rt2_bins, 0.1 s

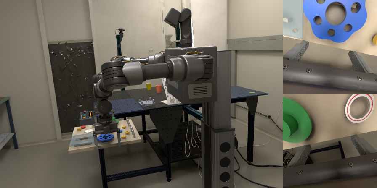R 543 -244 97, 0 -2 -100, 100 8 -1, 101. L 514 125 95, 0 2 -100, -100 -8 0, 102. Base. Camera 440 1214 574, -10 -97 -20, -99 12 -7

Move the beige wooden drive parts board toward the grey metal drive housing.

0 128 128 128 128 128 128 20 128 128 128 128 128 128 20 130 128 126
